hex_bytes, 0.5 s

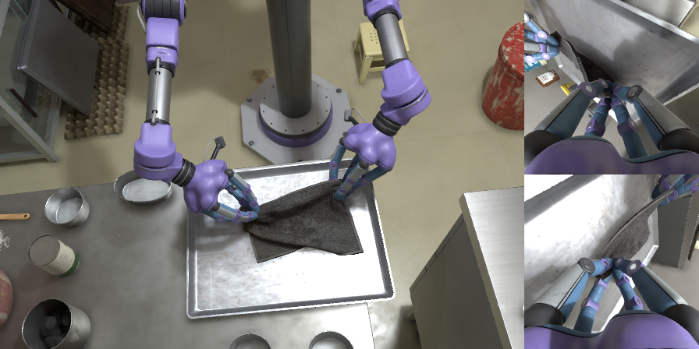R -133 1031 455, 69 70 -19, 16 -41 -90, 1, tips 0 -9 179, 8 2 180, -1 12 180, -14 6 178. L 89 1025 497, -51 73 -45, 20 61 77, 0, tips 0 10 181, 12 3 181, -1 -10 184, -9 1 183. Camera 1094, -9 88 47, 99 10 0

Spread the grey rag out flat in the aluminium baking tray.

7A86A38A18B082B7E7FFF800800800800800800800800800800800800856A03882671876925FFF800800800800800800800800800800800800
